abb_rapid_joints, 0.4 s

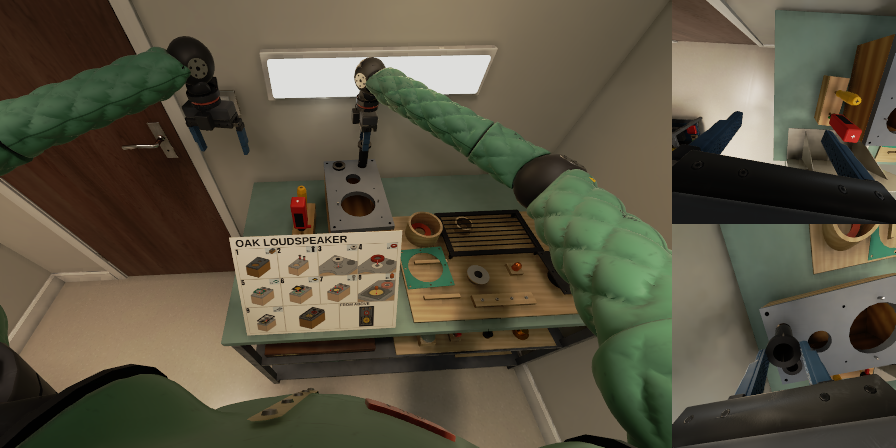R joints 72 16 -70 74 69 -98 -49, 912 21 265, -1 0 -100, -98 -22 1, 44. L joints 72 65 -68 113 84 -97 46, 705 392 355, 0 0 -100, 0 -100 0, 110. Torso joints 829. Base. Camera 142 15 782, 62 8 -78, 13 -99 0
T_ROB_R: MoveAbsJ [71.7,16.2,-70.4,74.1,68.8,-98.0,-49.4], vmax, fine, tool0;
T_ROB_R: g_MoveTo 43.6;
T_ROB_L: MoveAbsJ [71.5,65.0,-68.2,112.8,84.4,-97.3,45.9], vmax, fine, tool0;
T_ROB_L: g_MoveTo 110.0;
Set_torso [829.3];
Set_base [0.0,0.0,0.0];

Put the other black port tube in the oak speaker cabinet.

T_ROB_R: MoveAbsJ [71.0,16.1,-70.7,73.7,68.3,-97.2,-49.7], vmax, fine, tool0;
T_ROB_R: g_MoveTo 33.6;
